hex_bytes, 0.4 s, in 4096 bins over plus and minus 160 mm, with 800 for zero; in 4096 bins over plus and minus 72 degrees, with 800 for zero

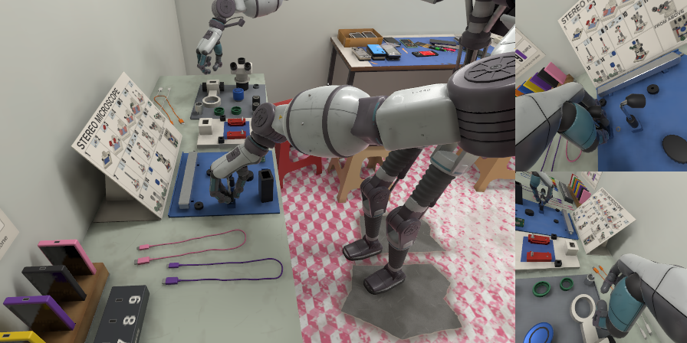R -198 532 1265, 0 100 0, -65 0 -76, 6, tips 24 39 133, 26 77 135, 9 54 92. L -81 627 632, 1 100 -3, 96 0 29, 6, tips 22 -44 152, 34 -69 154, 9 -71 154. Base. Camera 1478, 0 65 76, 100 1 0

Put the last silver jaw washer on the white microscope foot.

800800800800800800F228008008008008008008008008007F17F967C800800800FFF800800800800800800800800800800800800
